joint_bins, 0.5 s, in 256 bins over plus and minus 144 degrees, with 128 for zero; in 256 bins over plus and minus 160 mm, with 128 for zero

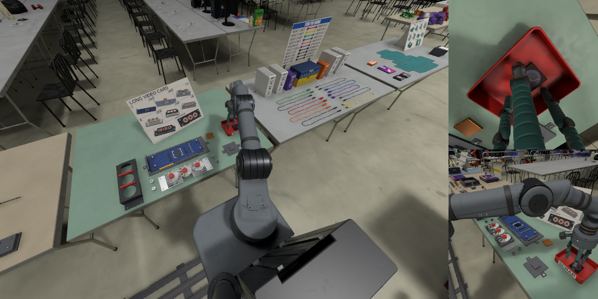R joints 30 -6 78 34 -22 80 -44, 667 -291 26, 0 1 -100, -5 -100 -1, 70. Torso joints 775. Base. Camera 6 134 800, 53 -28 -81, -46 -89 0

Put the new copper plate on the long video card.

131 119 118 139 127 128 117 140 127 128 128 128
